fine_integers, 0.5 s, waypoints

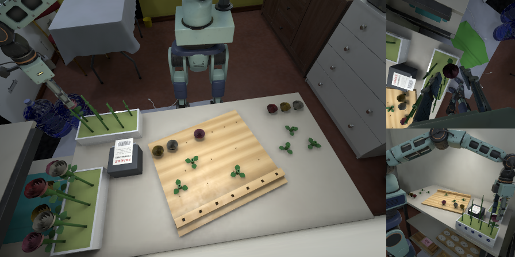R 411 -542 1008, 0 -1 -100, -73 -68 0, 56. Base. Camera 904 -18 1524, -53 -3 -85, 2 100 -5
41101,-54178,100757,28753,-12487,87,5602,0,0,0

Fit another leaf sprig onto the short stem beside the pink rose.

48107,-49692,107086,28777,-12500,19,2990,-18,-15,-1
